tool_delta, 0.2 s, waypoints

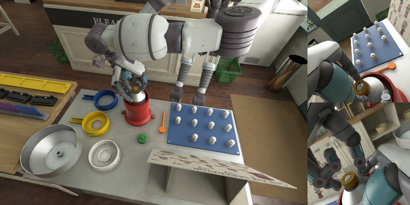R -77 541 509, 75 50 -43, -49 -1 -87, 49, tips 25 12 153, 24 107 155, 9 56 79. L -71 496 505, 0 100 0, -100 0 -2, 21, tips 22 -29 153, 23 -88 155, 9 -54 85. Camera 712, 2 77 64, 100 -3 0

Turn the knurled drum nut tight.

R495500504501499501485t494507500i499490500m500500500 L502501501500500453501t499500500i499500500m500500507
